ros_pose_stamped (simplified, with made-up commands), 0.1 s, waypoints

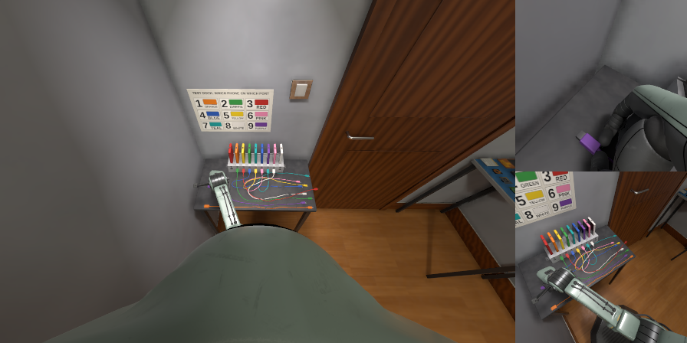R 597 268 778, -9 24 -97, 99 11 -6, 1, tips 22 40 129, 25 69 131, 8 53 81, -13 49 72. Base. Camera 102 1 1644, 58 1 -82, 2 -100 0
pose: {position: {x: 0.5969, y: 0.2676, z: 0.7779}, orientation: {x: -0.665, y: -0.736, z: -0.058, w: 0.113}}
gripper: {position: 0.0013}
thumb: {thumb_x: 0.0224, thumb_y: 0.0405, thumb_z: 0.1291}
index: {index_x: 0.0247, index_y: 0.0689, index_z: 0.1307}
middle: {middle_x: 0.0079, middle_y: 0.0528, middle_z: 0.0811}
ring: {ring_x: -0.0134, ring_y: 0.0487, ring_z: 0.0725}
base: {forward: 0.0000, left: 0.0000, turn_left: 0.000}

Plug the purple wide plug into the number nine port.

pose: {position: {x: 0.5958, y: 0.2679, z: 0.7806}, orientation: {x: -0.670, y: -0.732, z: -0.057, w: 0.114}}
gripper: {position: 0.0009}
thumb: {thumb_x: 0.0234, thumb_y: 0.0485, thumb_z: 0.1261}
index: {index_x: 0.0254, index_y: 0.0618, index_z: 0.1275}
middle: {middle_x: 0.0079, middle_y: 0.0538, middle_z: 0.0767}
ring: {ring_x: -0.0135, ring_y: 0.0504, ring_z: 0.0684}
base: {forward: -0.0002, left: 0.0000, turn_left: 0.000}
